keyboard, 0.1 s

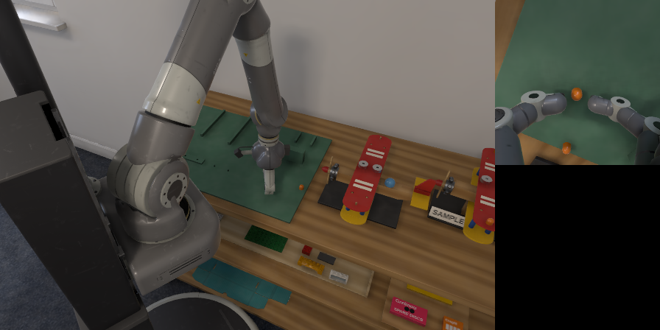R 50 848 844, 0 100 0, -5 0 100, 25, tips 0 -25 158, 30 124 157, 0 23 160, -30 124 157. Base. Camera 1636, -1 67 74, 100 2 0

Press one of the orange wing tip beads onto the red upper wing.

> f3 x1
